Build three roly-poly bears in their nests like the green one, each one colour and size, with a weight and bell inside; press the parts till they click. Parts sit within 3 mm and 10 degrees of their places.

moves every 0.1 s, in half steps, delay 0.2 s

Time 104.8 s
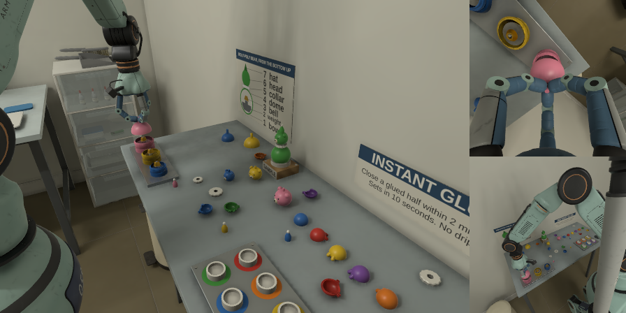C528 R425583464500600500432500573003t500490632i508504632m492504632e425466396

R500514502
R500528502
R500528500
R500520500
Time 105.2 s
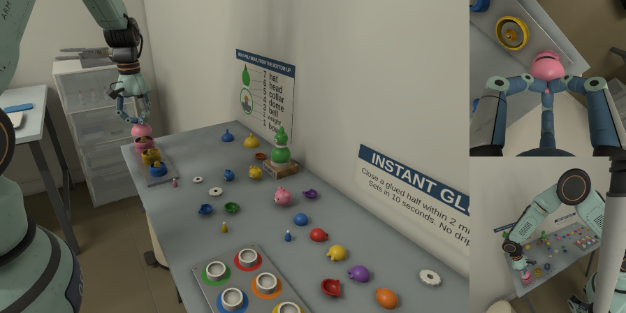C528 R425586465500600500432500573003t500490632i508504632m492504632e425467398

R500516500
R500514500
R500512500
R500512500
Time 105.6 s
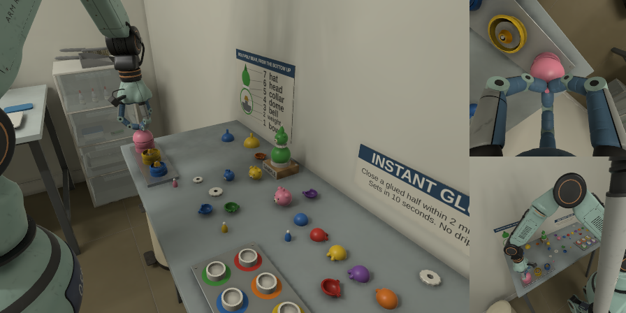C528 R425590465500600500432500573003t500490632i508504632m492504632e425469400

R500510500
R500508500
R500508500
hold
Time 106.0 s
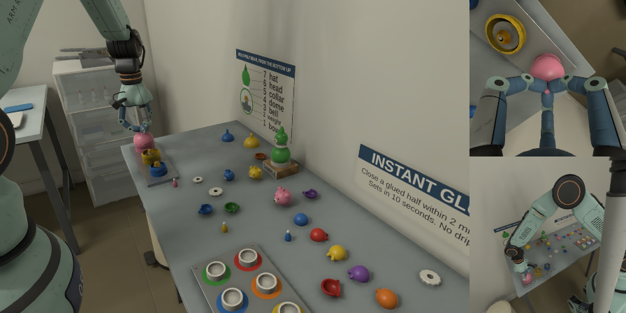C528 R426591465500600500432500573003t500490631i508504631m492504631e425469400

Rt500506497i493496496
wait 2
R500508500
R500510498
R500512498
hold
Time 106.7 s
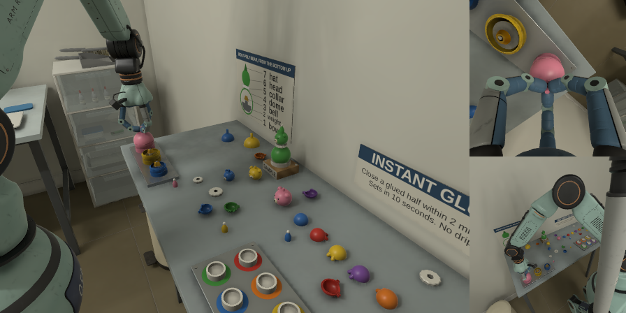C528 R426591465500600500432500573003t500490631i508505631m492504631e426470400

hold
R498506500t500504498i495497497m505497497
R498502500t500501499i498499499m502499499
Rt500499500i501500500m499500500
R500500500t500497500i503502500m497502500
Rt500496500i504502500m496502500
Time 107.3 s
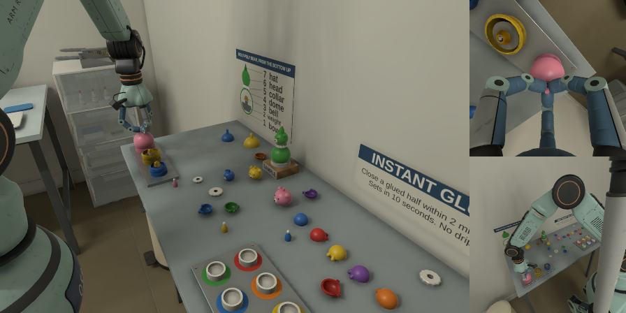C528 R426591464500600500432500573005t500488631i509505631m491505631e426469400

R500498500m497502500
R498492500i503502500m498502500
R498486500t500496501i504503501m496503501
R500480500i504502501
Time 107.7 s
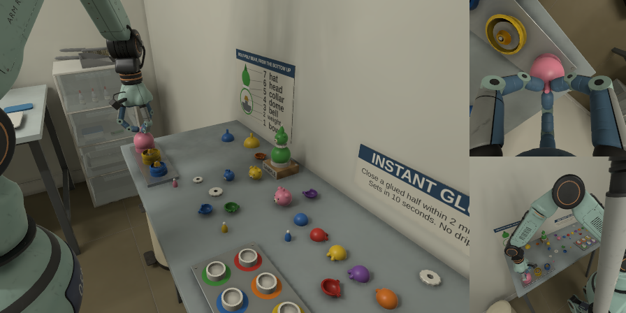C528 R426590464500600500432500573012t500485631i512507631m488507631e425469400

R502476500m497502501
R510478503
R523484507
R544490514
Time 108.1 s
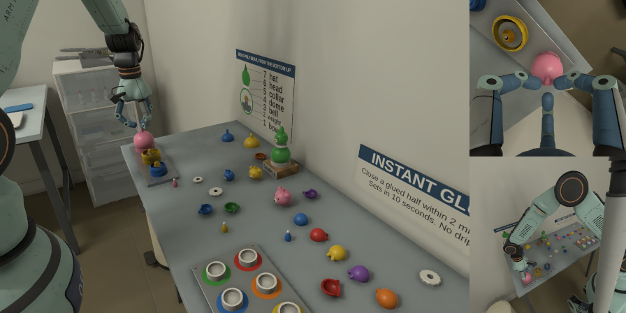C528 R427585465500600500432500573020t500482632i516509632m484509632e425467398

R563496520m499500500
R582504525
R593512530
R597520531
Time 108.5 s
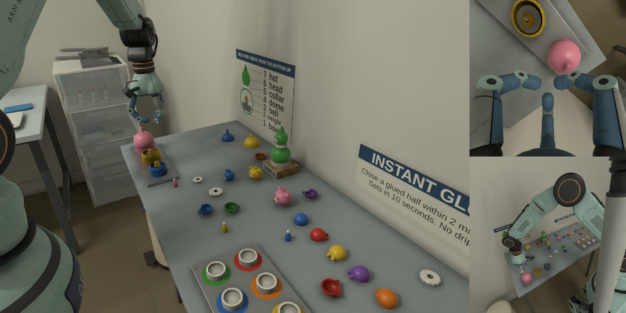C528 R442585470500600500432500573021t500481632i516509632m484509632e431470399

R595526529
R595528529
R595528529
R595528529
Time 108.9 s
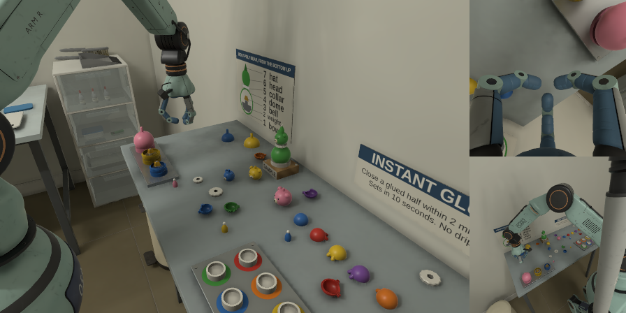C528 R461590476499600500432500573021t500481632i516509632m483509632e440480405

R593528530
R584526527
R572522522
R551514517
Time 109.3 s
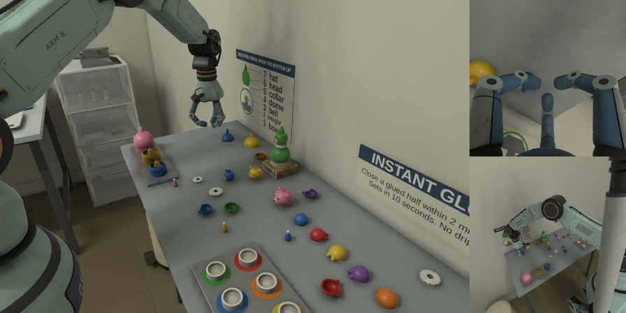C528 R483596483500600500432500573021t500481632i516509632m483509632e449495411

R530508510
R515504504
hold
hold
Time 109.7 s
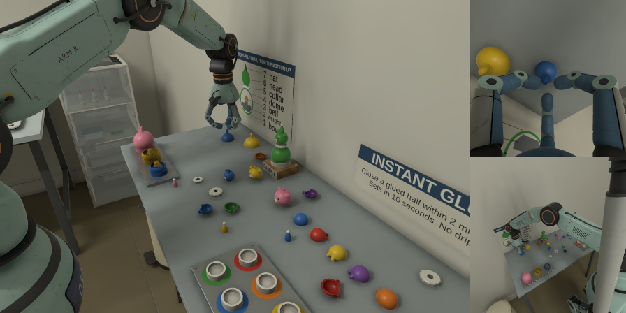C528 R489598484500600500432500573021t500481632i516509632m483509632e453502413

hold
R500500500
hold
R502504500
R502510502m501500500
R500514502t500502499i497499498m503499498
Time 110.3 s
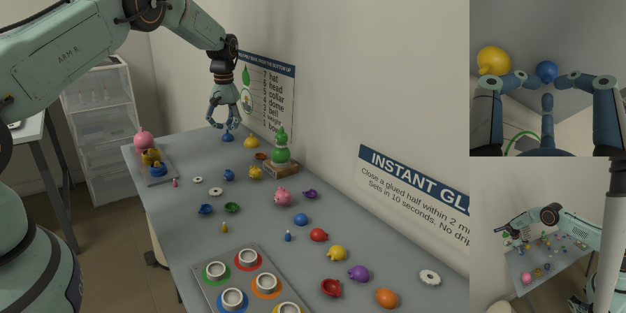C528 R489598485500600500432500573021t500481632i516509632m483509632e453502413

R500516500t500503500i498499500m503499500
R500516498t500502499i497498499m503498499
R500514500t500504498i495497497m505497497
R500508500t500501500i499499500m501499500
